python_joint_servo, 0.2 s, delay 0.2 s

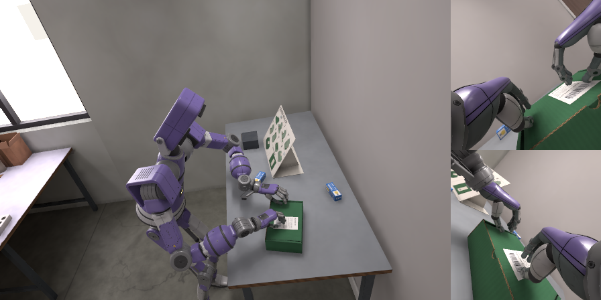R joints 34 25 -28 107 41 -38 -21, 517 -30 95, 44 28 -85, 56 66 51, 17, tips 10 33 123, 21 64 125, 4 64 125, -12 65 121. L joints 60 46 -80 113 -36 -58 96, 528 103 97, 64 -10 -76, -75 11 -65, 15, tips 16 -32 123, 21 -63 125, 4 -62 125, -13 -62 121. Torso joints 467. Base. Camera 699 -948 1226, -30 76 -58, 95 25 -17
right.servo_j([0.595, 0.431, -0.493, 1.874, 0.722, -0.667, -0.372])
right.gripper.move(0.017)
right.move_thumb(0.010, 0.033, 0.123)
right.move_index(0.021, 0.064, 0.125)
right.move_middle(0.004, 0.064, 0.125)
right.move_ring(-0.012, 0.065, 0.121)
left.servo_j([1.045, 0.809, -1.389, 1.970, -0.627, -1.005, 1.681])
left.gripper.move(0.015)
left.move_thumb(0.016, -0.032, 0.123)
left.move_index(0.021, -0.063, 0.125)
left.move_middle(0.004, -0.062, 0.125)
left.move_ring(-0.013, -0.062, 0.121)
torso.move(0.467)
base.move(0.000, 0.000, 0.000)

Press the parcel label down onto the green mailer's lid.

right.servo_j([0.591, 0.433, -0.494, 1.876, 0.722, -0.673, -0.368])
right.gripper.move(0.033)
right.move_thumb(0.019, 0.015, 0.125)
right.move_index(0.021, 0.066, 0.125)
right.move_middle(0.004, 0.066, 0.125)
right.move_ring(-0.012, 0.067, 0.121)
left.servo_j([1.039, 0.801, -1.396, 1.948, -0.629, -0.999, 1.685])
left.gripper.move(0.046)
left.move_thumb(0.015, -0.001, 0.125)
left.move_index(0.021, -0.065, 0.125)
left.move_middle(0.004, -0.065, 0.125)
left.move_ring(-0.013, -0.065, 0.121)
